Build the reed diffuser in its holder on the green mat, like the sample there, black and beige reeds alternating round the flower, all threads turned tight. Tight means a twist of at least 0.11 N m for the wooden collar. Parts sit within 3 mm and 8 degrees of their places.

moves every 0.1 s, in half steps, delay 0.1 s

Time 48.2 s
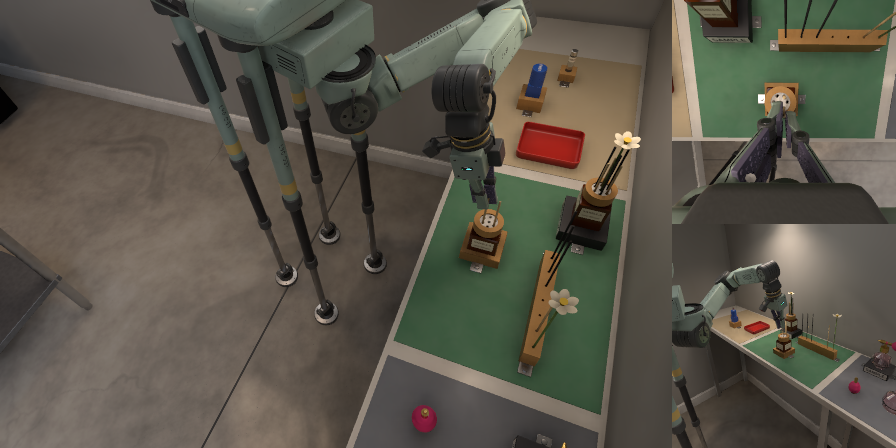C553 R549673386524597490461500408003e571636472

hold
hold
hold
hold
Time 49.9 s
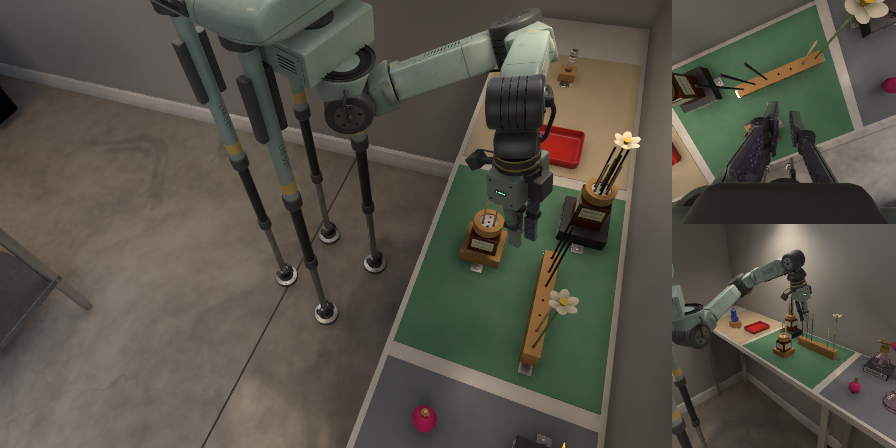C553 R559665358516597481426499433014e573638452

R534520401498532498500
R529526415498526498500
R521534438498518498500
R513538463
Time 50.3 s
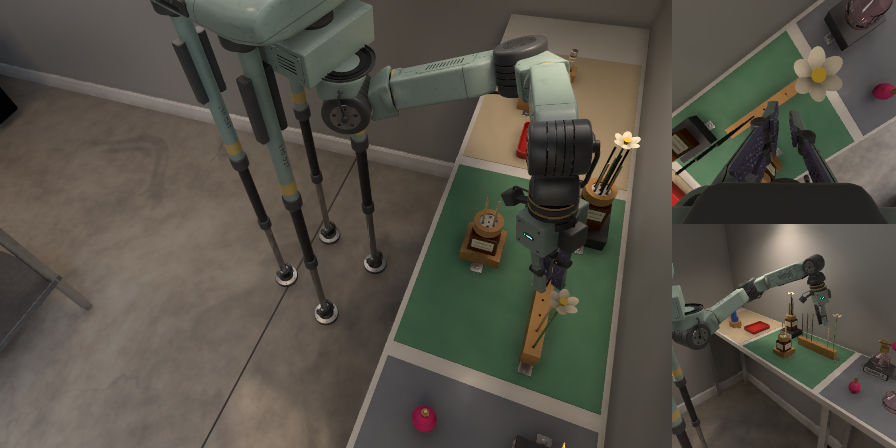C553 R565670339511597478414498449014e572642438

R509534481
R504522494498500500500
hold
hold
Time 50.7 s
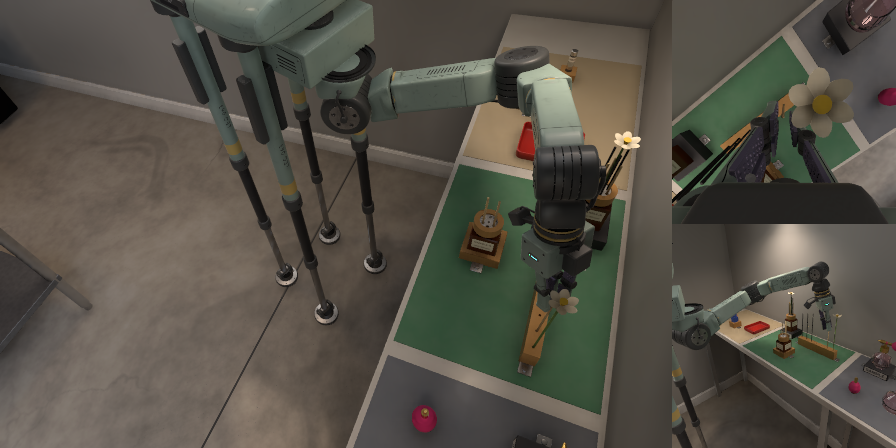C553 R567676336511597477413498451014e572645434

hold
R500500500500500500486
hold
hold
hold
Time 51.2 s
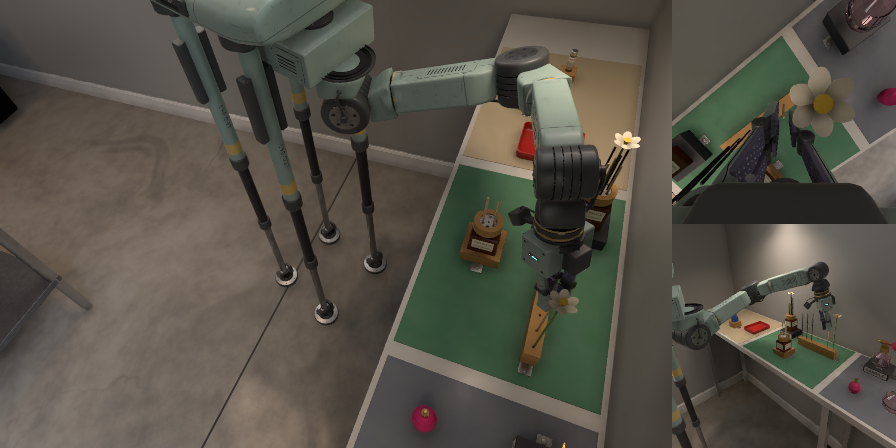C553 R567676336511597477413498451006e572645435

hold
hold
hold
hold
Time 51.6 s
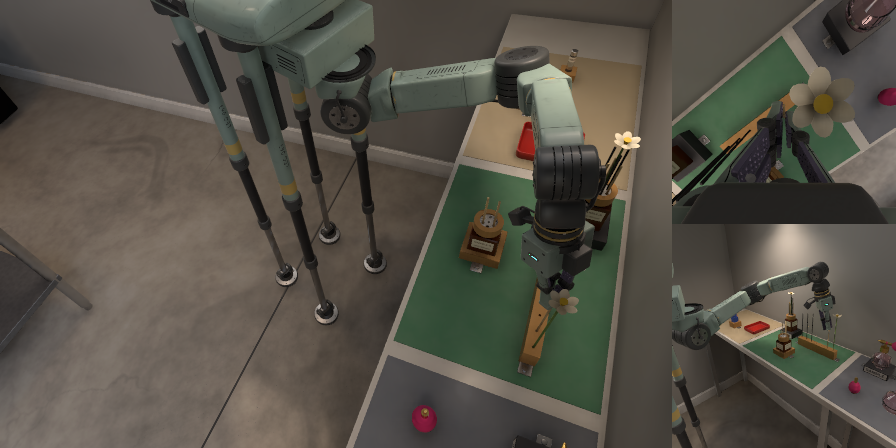C553 R567676336511597477413498451003e572645435

R500490500
R500472502498500500500
R498452506496500498500
R499438510494500498500
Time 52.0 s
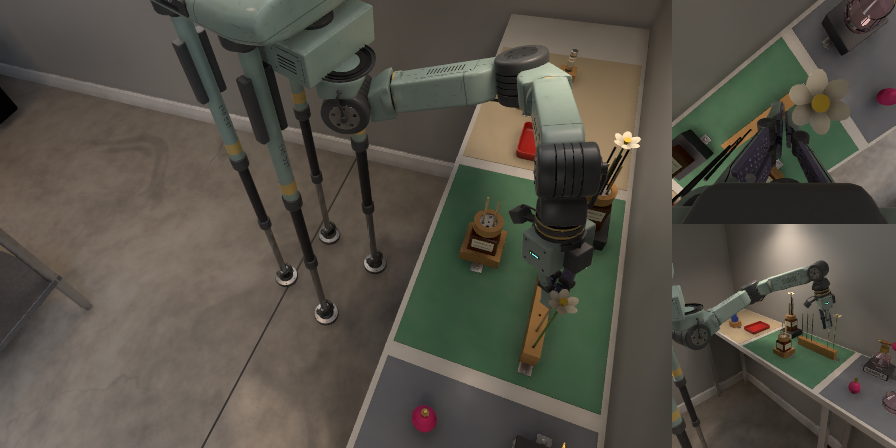C553 R567673336511597477413498451003e572644435

R497434518492502499500
R496436526490504497500
R496446548494508496500
R492462573500512498500
